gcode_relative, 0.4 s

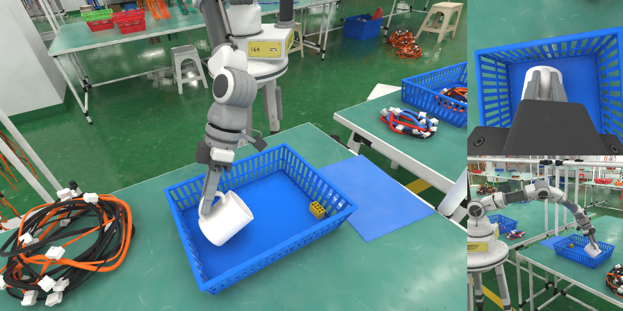R 728 129 111, 44 -19 -88, -78 -56 -26, 14. Camera 1003 325 510, -71 -31 -64, -33 94 -8

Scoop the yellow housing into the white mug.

G91 G1 X26.5 Y-29.8 Z-0.3 A0.1 B0.1 C0.1 S0.0
